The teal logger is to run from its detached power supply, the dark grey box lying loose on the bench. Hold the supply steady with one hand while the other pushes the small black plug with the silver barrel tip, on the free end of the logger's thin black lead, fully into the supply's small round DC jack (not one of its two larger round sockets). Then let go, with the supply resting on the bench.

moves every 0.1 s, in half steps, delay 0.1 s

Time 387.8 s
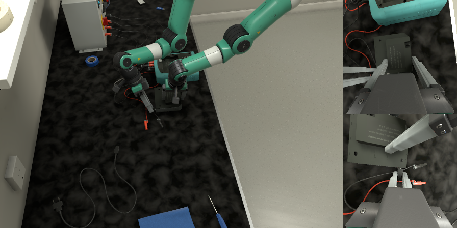C548 R471768493536591482510477403014e497710538 L494763505489593536599509508070e555686501

R506500503
R510500502
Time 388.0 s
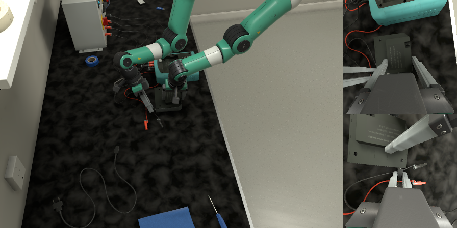C548 R471768493536592481510477403014e497710539 L494763505489593536599509508070e555686501

R514502503
R517502503
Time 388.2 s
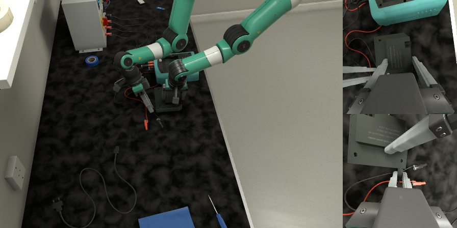C548 R472768493535592481510477403014e498711539 L494763505489593536599509508070e555686501

R520502503
R523502503
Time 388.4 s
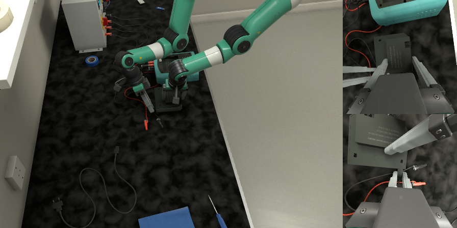C548 R472768493535592481509477403014e499711539 L494763505489592536599509508070e555687501

R520502503
hold
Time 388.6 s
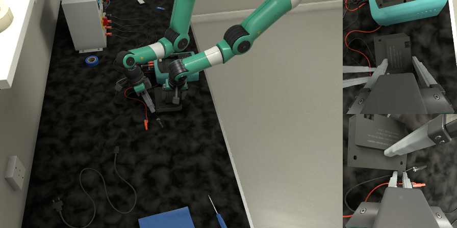C548 R473768494534592481509477403014e500711540 L494763506489592536599509508070e555687501

R507502502
R501502501
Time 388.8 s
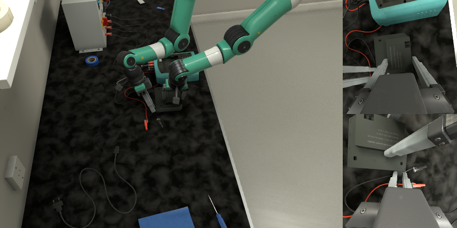C548 R473768494534592481510477403014e500711540 L494763506489592537599509508070e555687501

hold
hold
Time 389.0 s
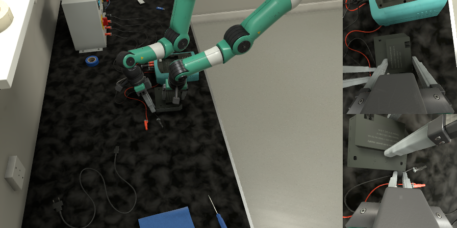C548 R473768494535592481510477403014e499711540 L494763506489592537599509508070e555687501

R501500501
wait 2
R500500500
R499500501
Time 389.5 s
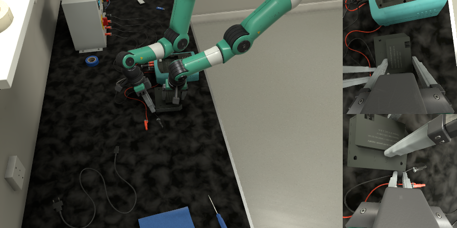C548 R473768494536592481509477403014e499711539 L494763505489592537599509508070e555686501

hold
hold
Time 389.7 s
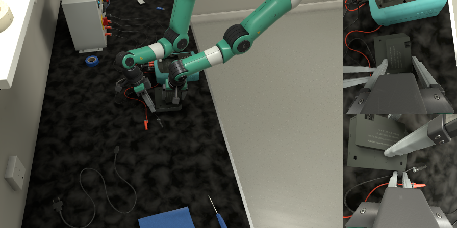C548 R473768494536592481510477403014e499711539 L494763505489592537599509508070e555686501

hold
R500500500500500500518 L499500499499498501510
hold
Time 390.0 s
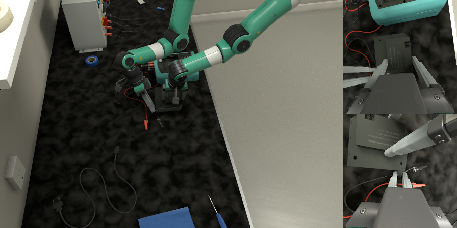C548 R473768494536591481509477403014e499711539 L494763505489592537599509508070e554686501

hold
hold
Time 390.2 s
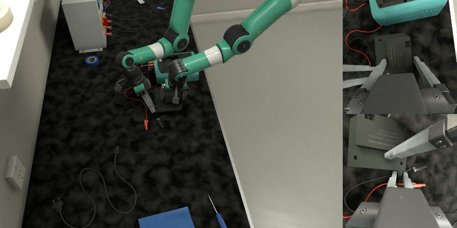C548 R473768494536591481509477403025e499711539 L494763505488592536599509508080e555687501

L499498501
R497492500 L499490501
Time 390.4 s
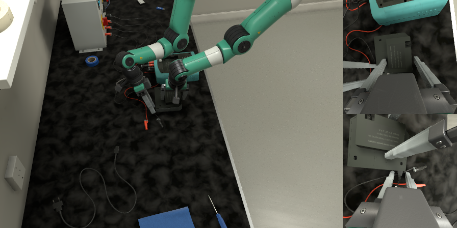C548 R473768494536591481509477403032e499711539 L494763505488593536599510508080e555687501

R494484500 L500480500
R487468498494502506500 L501460499
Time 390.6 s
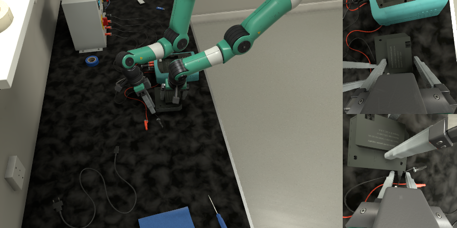C548 R473768494536591482509477403032e499711539 L494762505488593536599510508080e555687501

R482456498489506511500 L503440494
R476444498483510517500 L506418486
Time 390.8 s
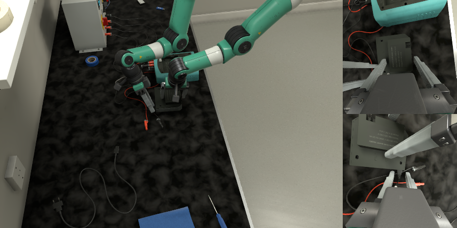C548 R472766494535592481509476403032e499711539 L494760505488593536599510508080e556688502

R470438498479514521500 L507406479
R463432497474514522500 L509412475
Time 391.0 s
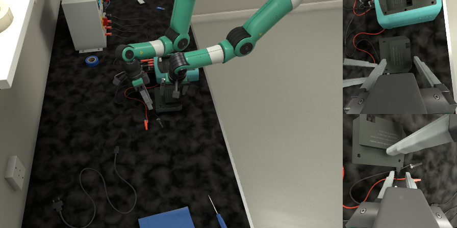C548 R470761494530592475508472404032e500711541 L494753504488593536599510508080e557690502

R459430498474514522500 L509428475
R460434497477512519500 L506456483
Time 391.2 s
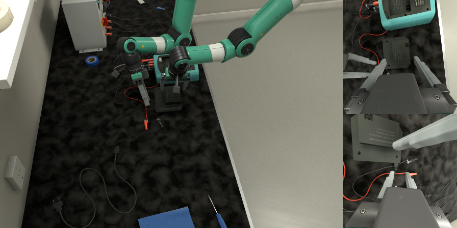C548 R467755493522592468506465406032e502712543 L495745502487593535599510509080e558690501

R463444497481510515500
R477464497490506510500
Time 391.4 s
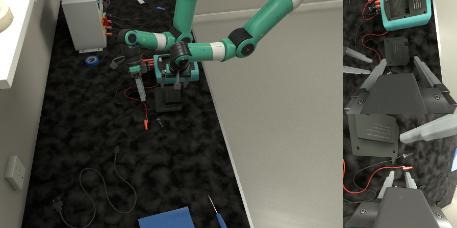C548 R463749493515590460505459409032e503712544 L495740500488593536599510509080e558689500

R487482498
R497496497499502501500
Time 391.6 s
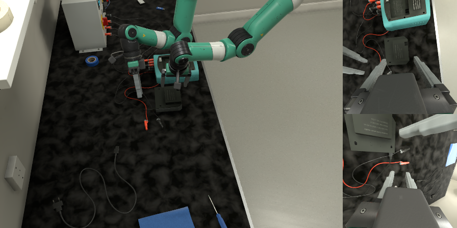C548 R461745493511589456504455411032e503712545 L495739500488593536599510508080e557689499

hold
hold
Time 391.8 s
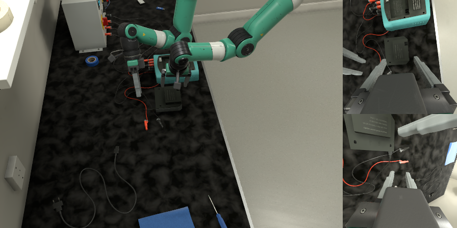C548 R460744493510589456504455411032e503712544 L495739500488593536599510508080e557689499

R500500500
hold
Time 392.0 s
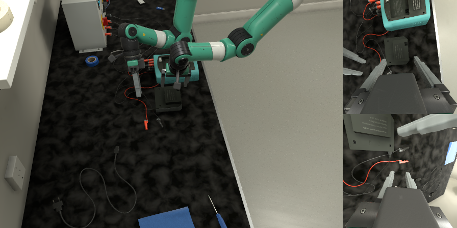C548 R460744493510589455504455411032e503712545 L495739500488593536599510508080e557689499

hold
hold
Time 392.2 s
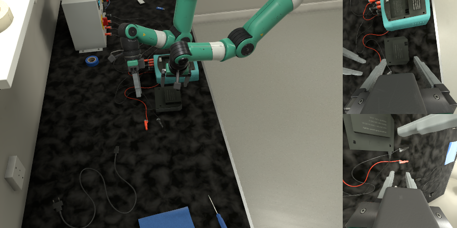C548 R460744493510589455504455411032e503712545 L495739500488593536599510508080e557689499

hold
hold
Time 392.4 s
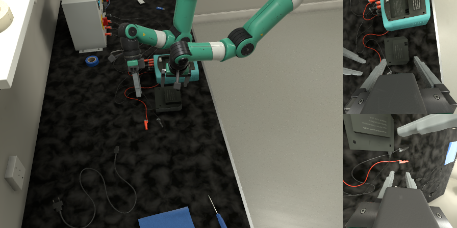C548 R460744493510589455504455411032e503712545 L495739500488593536599510508080e557689499

hold
hold
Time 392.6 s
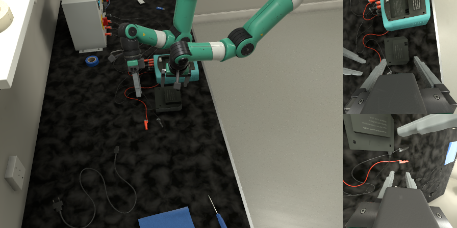C548 R460744493510589455504455411032e503712545 L495739500488593536599510508080e557689499

done
